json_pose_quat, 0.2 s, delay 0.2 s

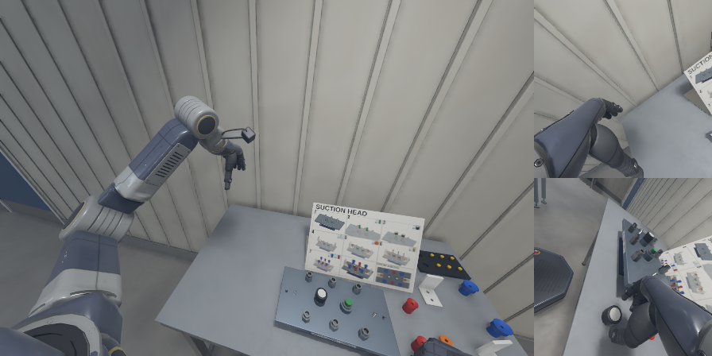R 343 -365 58, 0 1 -100, 38 92 1, 35, tips 15 12 124, 15 81 126, 7 43 74, -10 41 66, -21 39 60. L 563 242 467, 0 0 -100, -100 0 0, 96, tips 15 12 123, 21 -106 124, 4 -106 125, -13 -107 122, -28 -104 102. Base. Camera 120 22 766, 82 21 -54, 25 -97 0
{"right": {"position": [0.343, -0.365, 0.058], "rotation": [0.001, -0.194, -0.981, -0.005], "gripper": 0.035, "thumb": [0.015, 0.012, 0.124], "index": [0.015, 0.081, 0.126], "middle": [0.007, 0.043, 0.074], "ring": [-0.010, 0.041, 0.066], "little": [-0.021, 0.039, 0.060]}, "left": {"position": [0.563, 0.242, 0.467], "rotation": [0.001, 0.707, -0.707, -0.001], "gripper": 0.096, "thumb": [0.015, 0.012, 0.123], "index": [0.021, -0.106, 0.124], "middle": [0.004, -0.106, 0.125], "ring": [-0.013, -0.107, 0.122], "little": [-0.028, -0.104, 0.102]}, "base": [0.000, 0.000, 0.000]}

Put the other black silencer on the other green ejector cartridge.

{"right": {"position": [0.342, -0.365, 0.052], "rotation": [-0.001, -0.186, -0.983, 0.000], "little": [-0.021, 0.039, 0.059]}}
